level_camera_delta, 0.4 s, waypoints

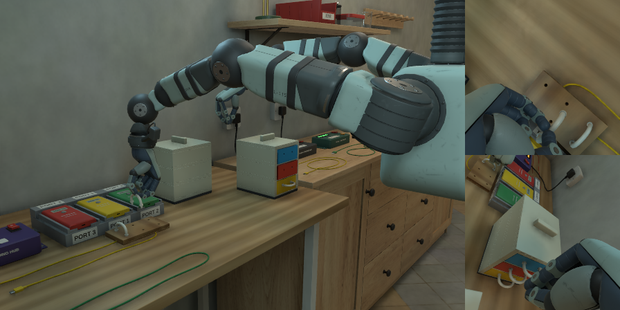R -15 188 1267, 0 100 0, -95 0 -31, 0, tips 11 34 104, 18 40 105, 3 41 105, -10 42 102. L -225 311 921, -44 75 -49, -50 -66 -56, 0, tips 15 -31 91, 16 -45 92, 6 -37 54, -9 -34 50. Base. Camera 399, 0 23 97, 100 0 0

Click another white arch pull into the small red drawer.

R499500500t500503499i500501500m500499500r500501500 L500494500500500500500t501495498i501505498m500500500r500499499
